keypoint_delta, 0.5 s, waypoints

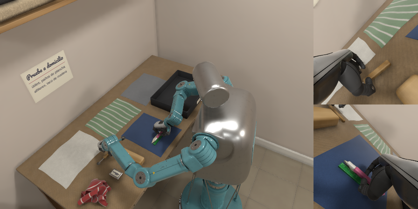R -42 1181 991, 0 100 0, -83 0 55, 2, tips 18 34 106, 19 57 108, 6 44 65. L -375 1179 859, 0 100 0, 81 0 -59, 18, tips 17 -24 107, 17 -70 108, 6 -43 74. Base. Camera 2006, -4 68 74, 100 6 0

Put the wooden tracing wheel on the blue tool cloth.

R498506494496500502504500498t500503499i501495498m500500500 L499500501497501502504501497t500499500i500501500m500500500
